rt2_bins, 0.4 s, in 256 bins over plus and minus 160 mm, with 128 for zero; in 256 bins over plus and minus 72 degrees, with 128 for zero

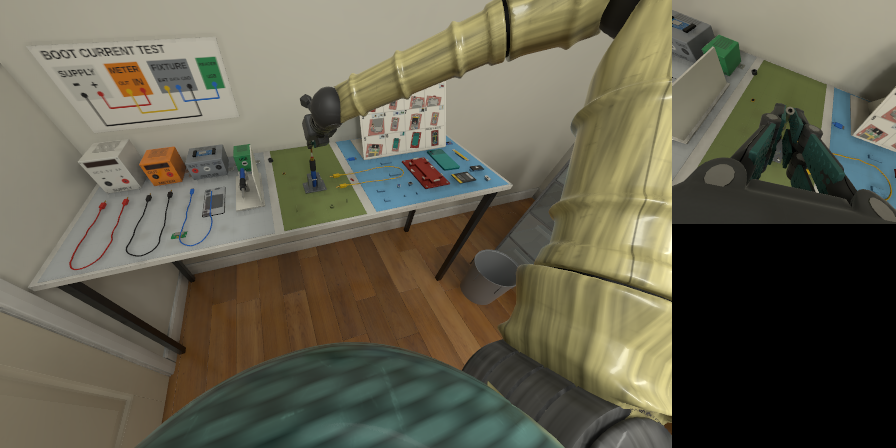R 828 -172 1008, 74 5 -67, 6 -100 0, 8. Base. Camera 126 -25 1371, 65 -21 -73, -31 -95 0

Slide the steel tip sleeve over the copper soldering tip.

0 128 128 120 128 128 128 255 128 128 128
